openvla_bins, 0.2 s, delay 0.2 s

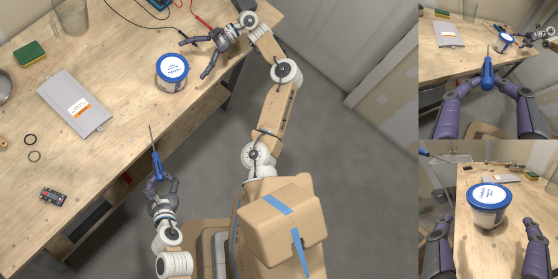R -59 -285 1518, -82 56 13, -52 -82 25, 126, tips 0 -75 146, 0 74 146. L -146 112 1279, -16 -65 75, 92 -37 -13, 17, tips 0 15 146, 0 -19 146. Camera 2311, 13 -36 -93

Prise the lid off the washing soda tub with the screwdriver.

110 140 131 128 128 128 255 128 128 128 128 128 128 128 128 128 128 128 128 5 128 128 128 128 128 128
